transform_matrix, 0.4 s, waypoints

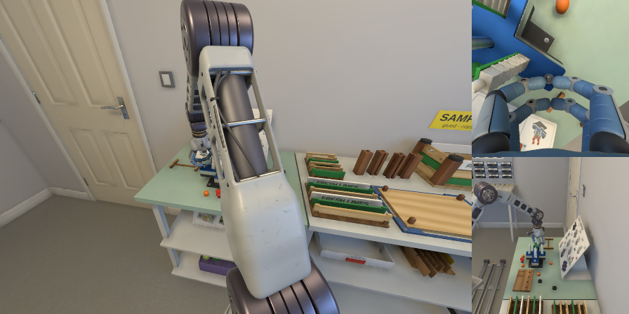R 818 -311 77, 4 -3 -100, 50 87 -1, 8, tips 18 -14 131, 18 11 130, -18 7 129, -18 -7 129. Base. Head -52 31. Camera 295 119 511, 52 -68 -51, -79 -61 0
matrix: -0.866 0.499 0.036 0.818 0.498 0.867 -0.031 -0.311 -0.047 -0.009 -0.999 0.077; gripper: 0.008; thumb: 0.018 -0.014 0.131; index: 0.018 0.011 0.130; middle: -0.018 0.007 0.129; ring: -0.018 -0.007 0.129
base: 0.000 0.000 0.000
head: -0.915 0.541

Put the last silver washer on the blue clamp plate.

matrix: -0.866 0.498 0.037 0.818 0.497 0.867 -0.031 -0.311 -0.048 -0.009 -0.999 0.085; gripper: 0.000; thumb: 0.018 -0.010 0.129; index: 0.018 0.006 0.127; middle: -0.018 0.007 0.128; ring: -0.018 -0.007 0.128
